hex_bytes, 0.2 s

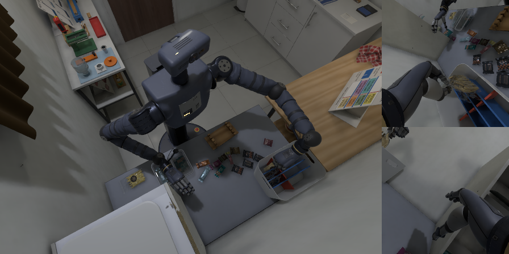R -55 1114 141, 51 62 -60, 48 -78 -40, 96, tips 15 -12 123, 21 106 124, 4 106 125, -13 107 122, -28 104 102. L 416 1009 234, 10 96 -26, 95 -2 30, 0, tips 17 -36 123, 17 -53 124, 7 -45 63, -10 -43 56, -22 -42 51. Base. Camera 1274, -3 91 41, 100 3 0

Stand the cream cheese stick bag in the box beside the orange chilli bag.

8008008008008008000008008008008008008008008008008008008008008008008367FC9037FF7F1822FF0800800800800800800800800800800800800800800800800800800
